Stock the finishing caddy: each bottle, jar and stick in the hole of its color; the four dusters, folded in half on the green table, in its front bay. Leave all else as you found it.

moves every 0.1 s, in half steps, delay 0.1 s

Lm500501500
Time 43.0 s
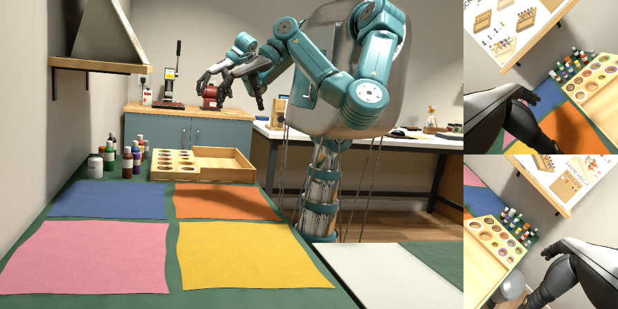C513 R492523588500600500403500477096t515488623i521606624m504606625e534511655 L514523493500600500597500523096t515512623i521394624m504394625e583513455

R500500500498502499500t500503501i500498501m500499500 L500500500500498500500t500499500i500501500
R500500500496502499500t500507502i500496501m500498500 L500500500500494500500
R498500499490506500500t500504501m500496500 L500500500500490500500t500496501i500503501m500504500
R497498500486510500500t500507502i500495501m500496500 L500500500500484500500i500503501m500501500
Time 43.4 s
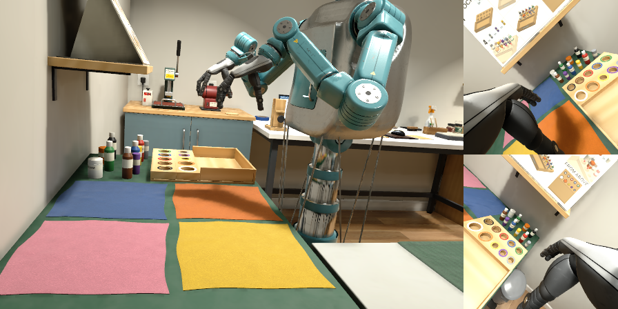C513 R492523588500600498402500479096t515492624i521602625m504605625e534512655 L514523492500600500597500526096t515511623i521396624m504395625e582513456

R497498500481512499500t500501500i500497500m500498500 L500500500500478500500t500495501i500506501m500505500
R497498500477514498500t500503500i500495500m500495500 L500500500500474500500t500495501i500503501m500501500
R498500499474516499500t500506499m500490500 L499500502500470500500t500488502i500506501m500503500e475494507
R498500499474518499500t500503499i500496500m500495500 L499498504500470500500t500495500i500504500m500504500e463454469
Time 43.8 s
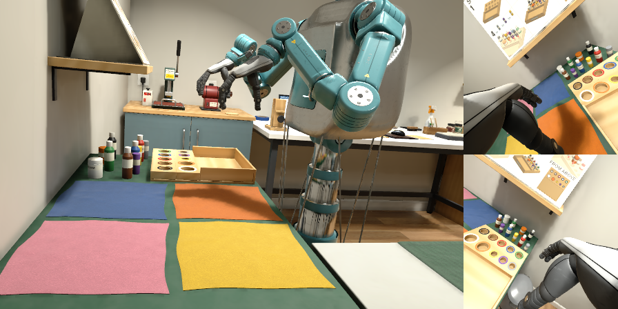C513 R492522588500598483401498488087t515496625i521597626m504599625e538514657 L514523493500600500591500541090t516505625i521400626m504399625e580515459

R497498498476518500500t500506500i500491500m500493500 L499498502500470500500i500508499m500510500e454414438
R497498498476518500500t500505500i500495500m500494500 L500500497500470500500t500500499i500501499m500505500e449396437
R498500499476516500500t500510500i500493500m500489500 L501502496501470498500t499497499i500502499m500505500e454402455
R497500500477514498500t500504500m500495500 L501500498501472498500t499496500i500504500m500505500e458418473
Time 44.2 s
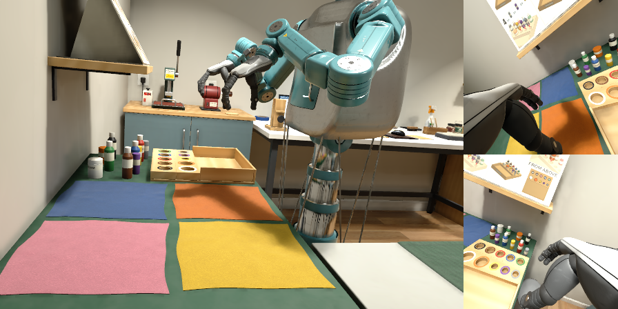C513 R491522587498594465400498502071t515504625i521589626m504590625e545517658 L513523493500600500580501561078t516500625i521407625m504406625e571500450

R497500500481512499500t500504500i500496500m500495500 L502500501500478500500t500495500i500505500e466436486
R498502499486510500500t500503500i500496500m500495500 L500500500500482500500t500495500i500506500m500505500e473452493
R500500497487508501500i500496500m500495500 L500500500501486498500i500505500m500505500e481466496
R501500498493506500500t500504500i500496500m500496500 L500500500501492498500i500502500m500501500
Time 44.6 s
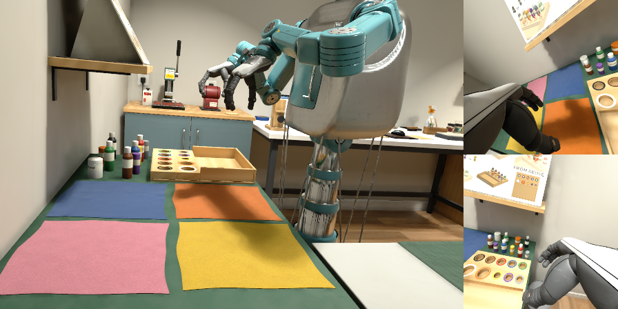C513 R491522586495588453401500510059t515509625i521584626m504582625e551519658 L514523492500600500569500572066t515494624i521414625m504412625e563486446

R500500500496502499500t500504500i500496500 L500500500500496500500t500491500i500505500m500503500e496490499
Rt500502500i500499500 Lt500498500i500501500
R499500502500500500500t500506499i500496499m500497499 Lt500496500i500503500
R500500500t500502500i500499500m500499500 Lt500502500i500498500
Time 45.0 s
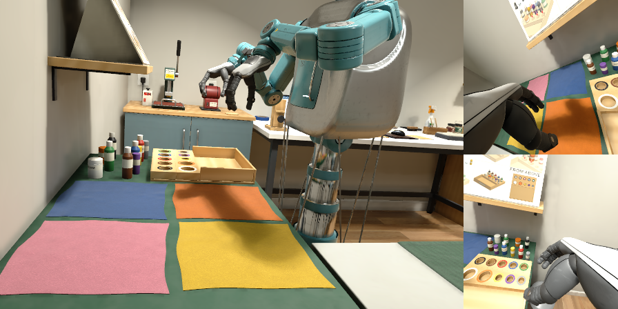C513 R491522586494586450401500512052t515513625i521580626m504580625e553520658 L514523492500600500567500574057t515489624i521417625m504415625e561483446

Lt500502500
R500504500t500499500m500501500e500508497 L499504502
R500516500m500501500e501524491 L499516502e497514498
R500532500e505542486 L500530500e495526497
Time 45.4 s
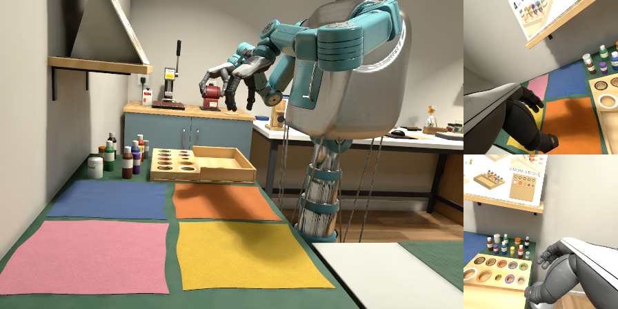C513 R491522586494587450401500512049t515515624i521579626m504579625e553521658 L514524493500600500567500574059t515490624i521416625m504416625e561483446

R498544499e508552486 L498544499e493536495
R498554499e512556486 L498554499e493540495
R500552500e511554488 L500552500e493540495
R500546500e506554485 L500544500e491536496
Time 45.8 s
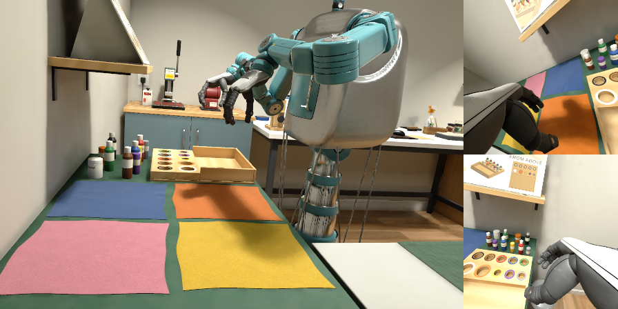C513 R490533586494587450401500512050t515515624i521579626m504579625e555531655 L513534493500600500567500574059t515490624i521416625m504416625e560490445

R497546500501500498500e506558477 L500544500e489536495
R496548499e502554480 L500542500501500498500e489534495
R496550499501500496500e500548490 L500542500e489534495
R498548499e497544498 L500538500e489532495
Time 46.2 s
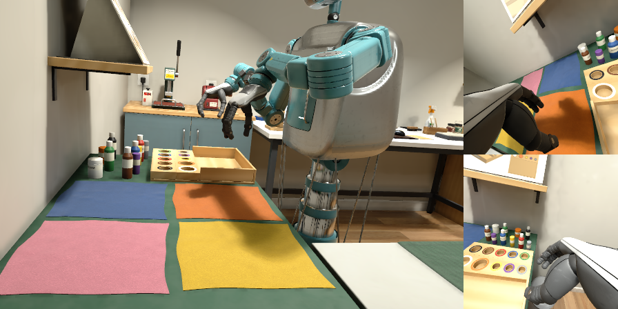C513 R490543586495587451401501512050t515515624i521579626m504579625e556543652 L513543493501600500567499574059t515490624i521416625m504416625e558498444

R498552499501500496500e498544499 L500540500e486532495
R496554499e497544500 L500540500e486532495
R496546499e491544499 L500532500e483530496
R497526500501500498500e487532498 L502516501499500502500e486520495
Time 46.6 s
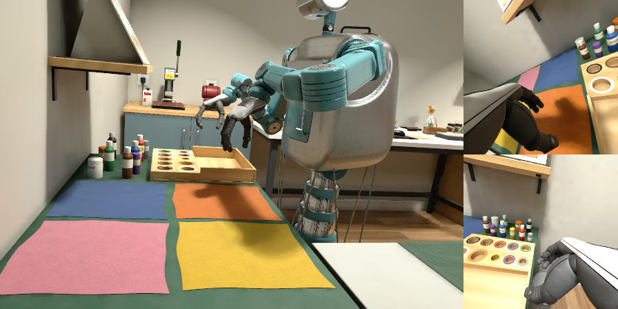C513 R489554585497587451401504512050t515515624i521579626m504579625e556552651 L514552493501600500567499574059t515490624i521416625m504416625e555505443

R500508500
hold
hold
hold
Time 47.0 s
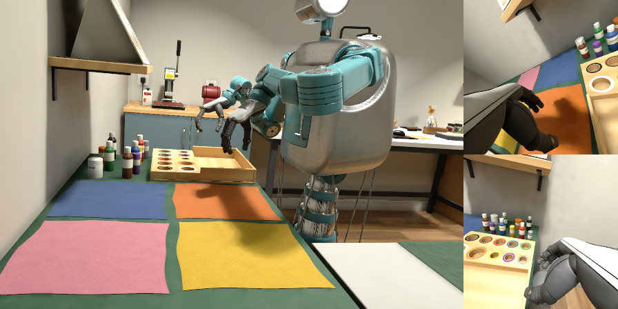C513 R489556585498587451401504512050t515515624i521579626m504579625e554556651 L514552493500600500567500574059t515490624i521416625m504416625e553507442

hold
B502503500
B507511500
B515524500
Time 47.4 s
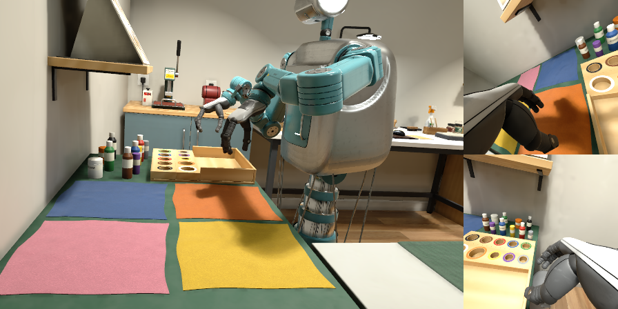C513 R489556585498587451401504512050t515515624i521579626m504579625e554556650 L514552492500600500567500574059t515490624i521416625m504416625e553508442

B523536499
B528544499
B530546500
B529544500
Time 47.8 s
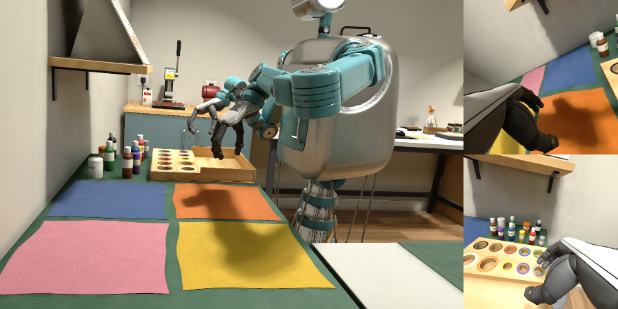C513 R483556566498587451401504512050t515515624i521579626m504579625e549556635 L507553474500600500567500574059t515490624i521416625m504416625e548508426

L500500500 B525539499
B518529499
B510516500
hold
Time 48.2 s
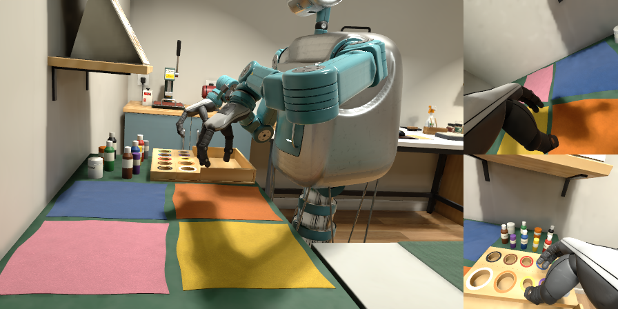C513 R476556549498588452401504512050t515515624i521579626m504579625e542556615 L500553456500600500567500574059t515490624i521415625m504416625e541508407

hold
hold
hold
hold
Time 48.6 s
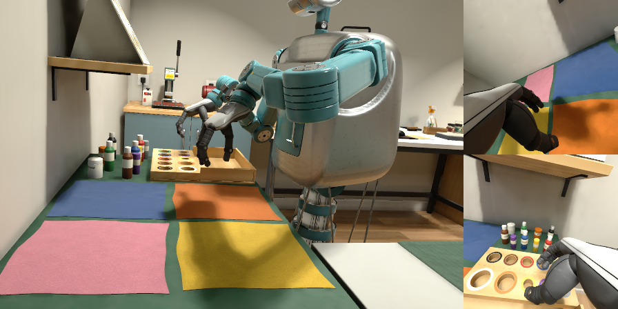C513 R476556549498587451401504512050t515515624i521579626m504579625e541556614 L501553456500600500567500574059t515490624i521415625m504416625e540508406

hold
hold
Re485482528
Re469460557
Re463448567
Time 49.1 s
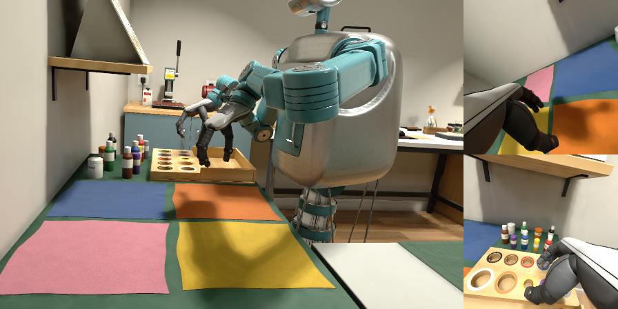C513 R476556549498587451401504512050t515515624i521579626m504579625e540555616 L500553456500600500567500574059t515490624i521415625m504416625e540508406

Re462442564
Re461438558
Re461438551
R500500500e463438542
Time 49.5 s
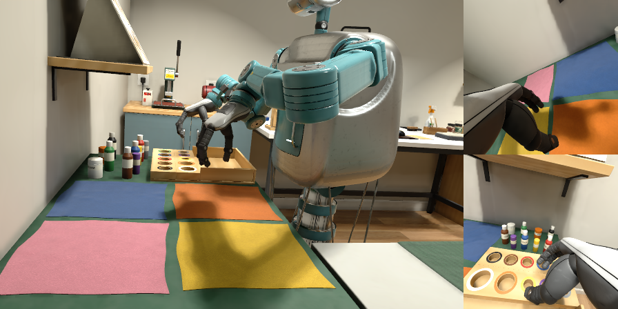C513 R476556549498587452401504512050t515515624i521579626m504579625e532543630 L500553456500600500567500574059t515490624i521415625m504416625e540508406

Re465438536
Re470446528
hold
hold
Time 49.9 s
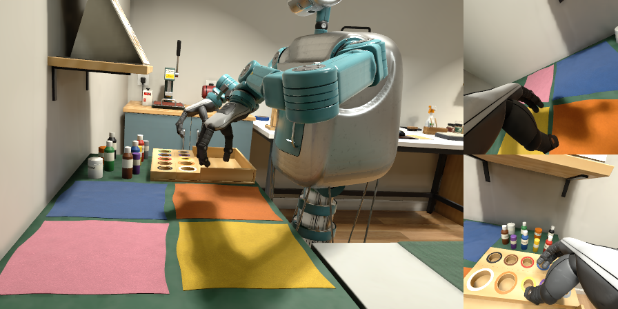C513 R476556549498587452401504512050t515515624i521579626m504579625e525531637 L500553456500600500567500574059t515490624i521415625m504416625e540508406

hold
R493498493
R488498482
R477498467
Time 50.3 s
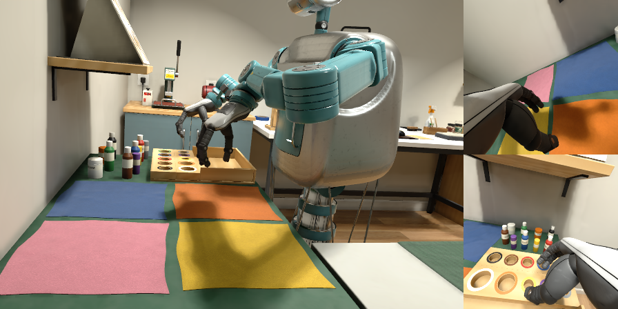C513 R476556549498587451401504512050t515515624i521579626m504579625e524530637 L500553456500600500567500574059t515490624i521415625m504416625e540508406

R468496455500500503500
R457494440
R448494429498500503500e448526421
R444492423498500503500
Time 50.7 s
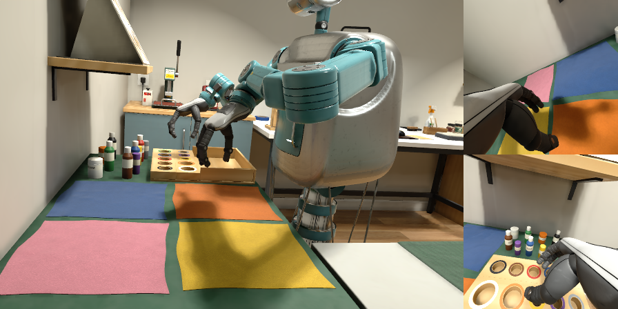C513 R469555539497587451401503512050t515515624i521579626m504579625e517537626 L500553456500600500567500574059t515490624i521415625m504416625e540508406

R444492421
R444492421499500504500
R442494422
R439496427
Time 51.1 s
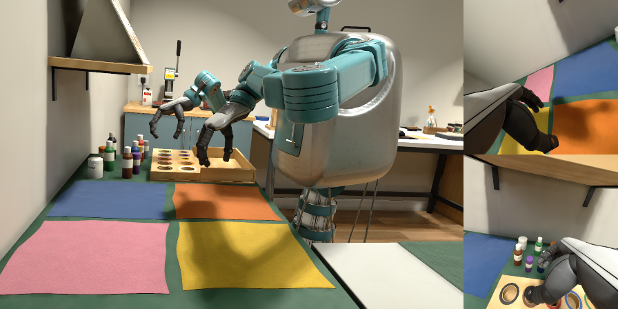C513 R457553522496587451401502512050t515515624i521579626m504579625e506540608 L500553456500600500567500574059t515490624i521415625m504416625e540508406

R436500435499500502500
R434506451e473484449
R437514465e479484463
R450526477499500502500
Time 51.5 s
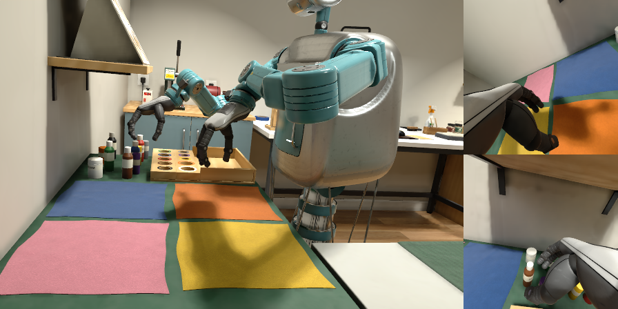C513 R444553508495587451401501512050t515515624i521579626m504579625e499538593 L500553456500600500567500574059t515490624i521415625m504416625e540508406

R467534484
R483544490
R491548491
R497546493
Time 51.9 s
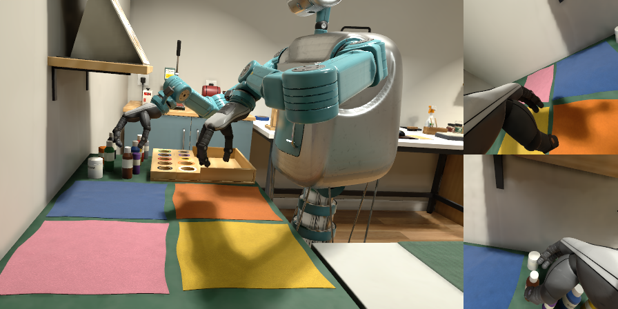C513 R436560504495587450401500511050t515515624i521579626m504579625e498537588 L500553456500600500567500574059t515490624i521415625m504416625e540508406

R500542493
R499532494
R500522497
hold
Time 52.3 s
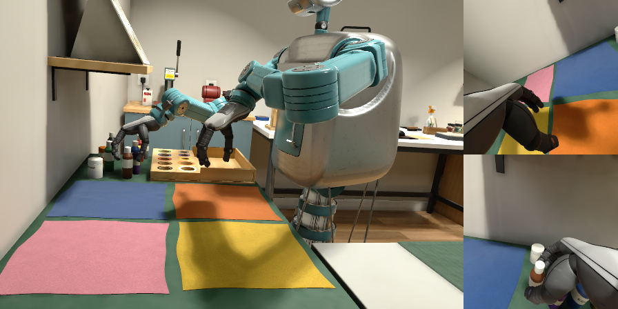C513 R435569503495587450401500511050t515515624i521579626m504579625e500540586 L500553456500600500567500574059t515490624i521415625m504416625e540508406

R500504500
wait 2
Rt500503500i500497500m500497500
Rt500505500i500495500m500495500
Ri500494500m500495500
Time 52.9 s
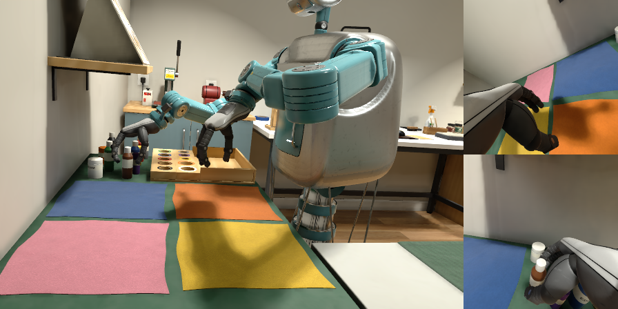C513 R435570503494587450401500512049t515515624i521579626m504579625e501541586 L500553456500600500567500574059t515490624i521415625m504416625e540508406

Rt500504500i500494500m500495500
Rt500504500i500494500m500495500
Ri500494500m500495500
Rt500504500i500494500m500495500
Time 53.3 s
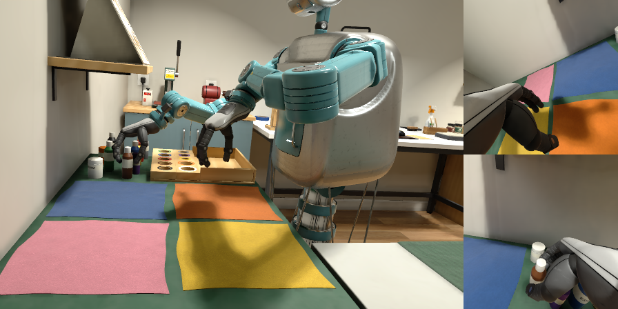C513 R435570502494587450401500512036t516520624i521571626m504572625e501541586 L500553456500600500567500574059t515490624i521415625m504416625e540508406

Rt500504500i500494500m500495500
Rt500504500i500494500m500495500
Rt499504500i500494500m500495500
Rt499499500i500499499m500495500
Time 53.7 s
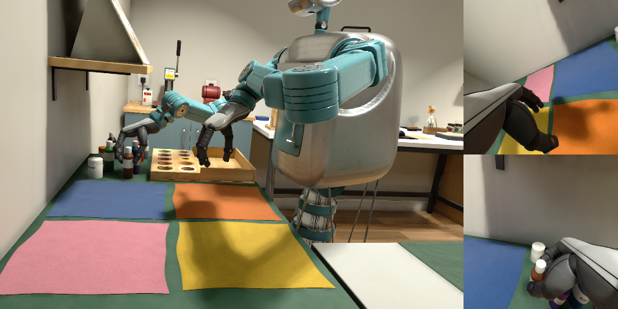C513 R435570503494587450401500512026t516524624i521564626m504566625e501541586 L500553456500600500567500574059t515490624i521415625m504416625e540508406

Rt500505499i500496498m500499499
Rt501511498i500494498m500499499
Rt501516496i500491497m500498498
Rt501514497i500491498
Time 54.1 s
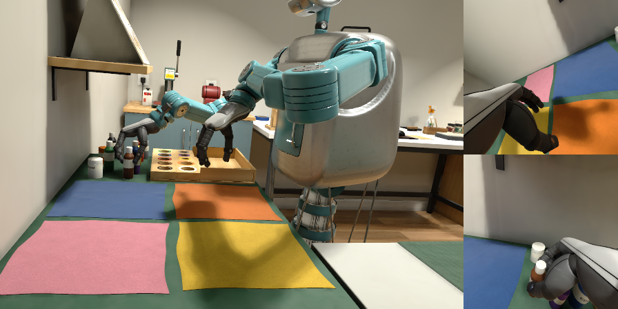C513 R435570503494587450401500512024t515524624i521562625m504565625e501541586 L500553456500600500567500574059t515490624i521415625m504416625e540508406

Rm500495499
Ri499490497
hold
hold
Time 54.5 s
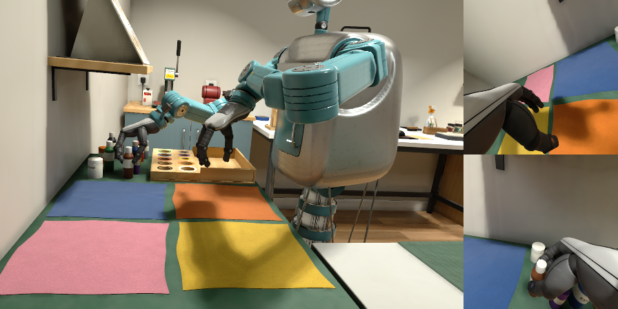C513 R435570503494587450401500512022t515526624i522562626m504565625e501541586 L500553456500600500567500574059t515490624i521415625m504416625e540508406

R500492500
R503482500
R503466500
R506454502e488484506
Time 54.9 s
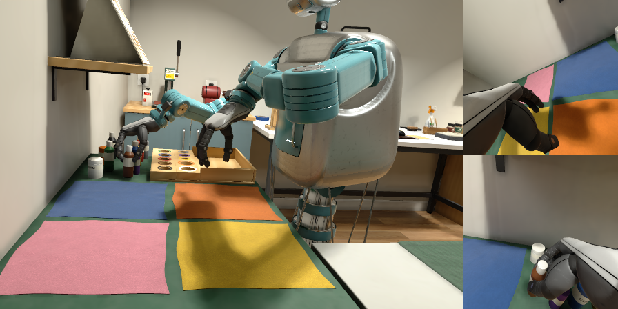C513 R435569502494587450401500512022t515525624i521561625m504564626e500540586 L500553456500600500567500574059t515490624i521415625m504416625e540508406

R522452511e492488519
R542458520e502498528
R558470529e513510536
R566478535t502514497m500495498e519512543
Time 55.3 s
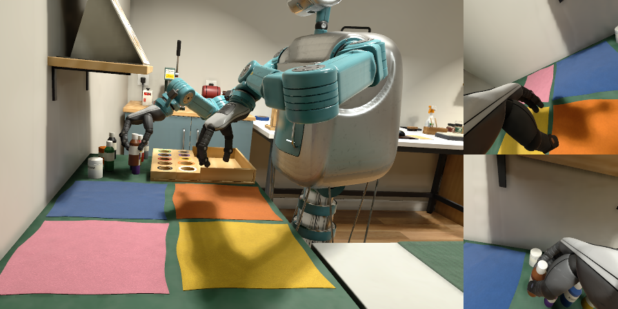C513 R440559505494587450401500512022t515525624i521561625m504564626e499539589 L500553456500600500567500574059t515490624i521415625m504416625e540508406

R562488544e521512549
R552496551e524508556
R539502555
R530504551500500500500
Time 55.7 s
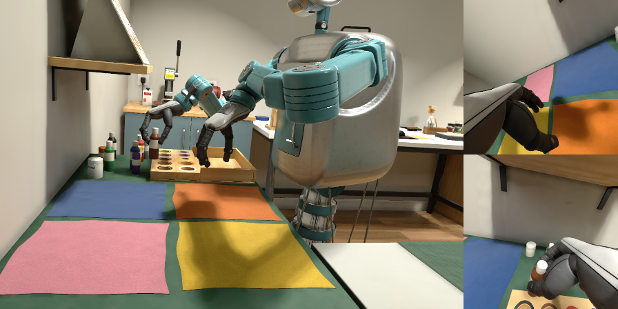C513 R453556514494587450401500512022t516525624i521561625m504564625e504541600 L500553456500600500567500574059t515490624i521415625m504416625e540508406

R520512541
R514516529
R508516516
R504514508
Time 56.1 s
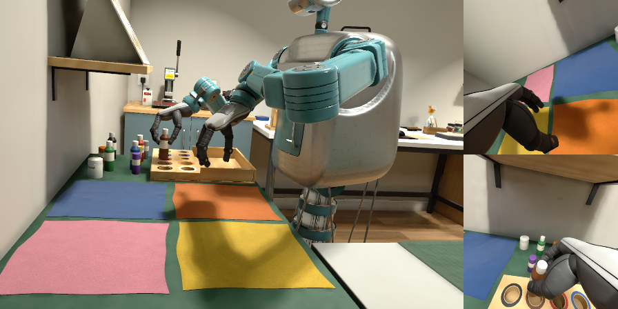C513 R458558523494586450401500512022t516525624i521561625m504564625e509542609 L500553456500600500567500574059t515490624i521415625m504416625e540508406

R500508503
R500504500
hold
hold
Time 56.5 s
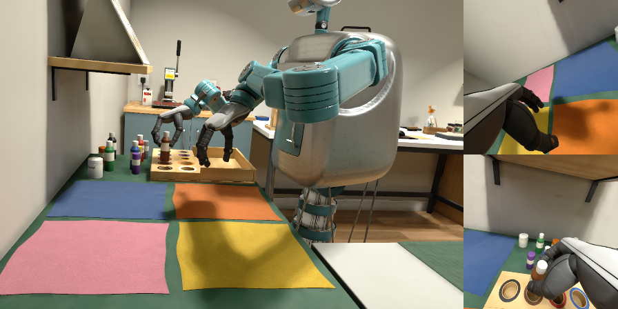C513 R458560524494586450401500512022t516525624i521561625m504564625e510542611 L500553456500600500567500574059t515490624i521415625m504416625e540508406

hold
R500502500503500500500
R500504500506500499500
R501504498506500499500
R501504498504500498500
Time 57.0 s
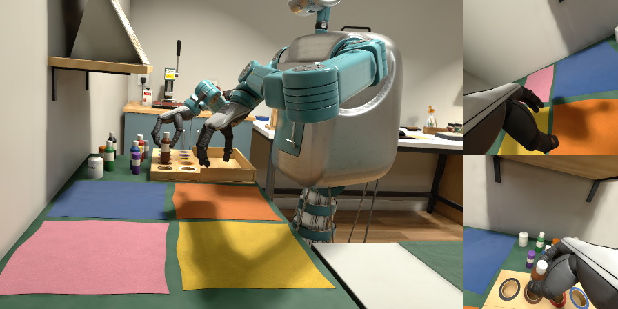C513 R458561524494588452401500512022t516525624i521561625m504564625e510542610 L500553456500600500567500574059t515490624i521415625m504416625e540508406

R500506500
R500508500
R500510500
R500510500
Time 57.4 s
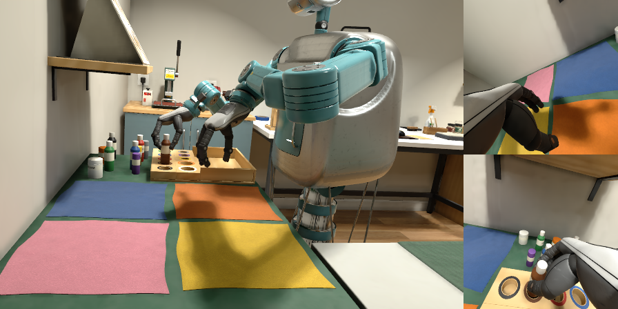C513 R459563523495588453401501512022t516525624i521561625m504564625e510542609 L500553456500600500567500574059t515490624i521415625m504416625e540508406

R500510500
R500510500
R500510500
R500510500
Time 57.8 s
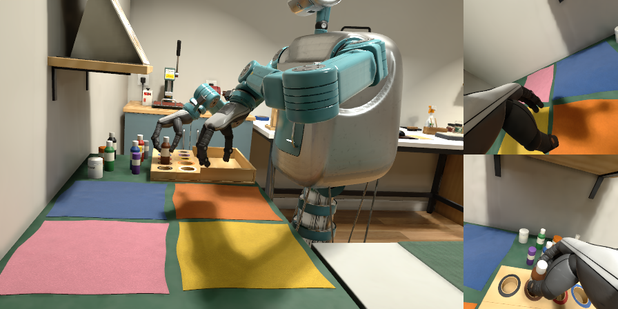C513 R459565523495588453401501512022t516525624i521561625m504564625e510543609 L500553456500600500567500574059t515490624i521415625m504416625e540508406

R500510500
R500510500
R501510498i499492498
R501510498
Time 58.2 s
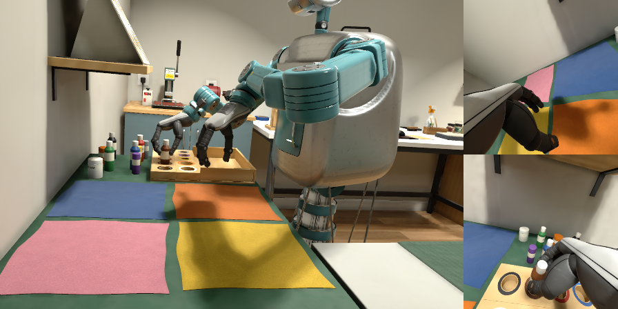C513 R458567523495588453401501512022t516525624i521561625m504564625e511544609 L500553456500600500567500574059t515490624i521415625m504416625e540508406

R500510500
R500510500
R499510502
R500500500
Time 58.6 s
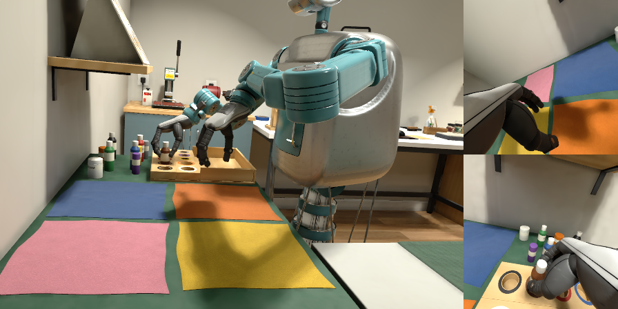C513 R459569523495588453401500512022t516526624i521562626m504564625e512544609 L501553456500600500567500574059t515490624i521415625m504416625e540508406

hold
R500500500
hold
hold
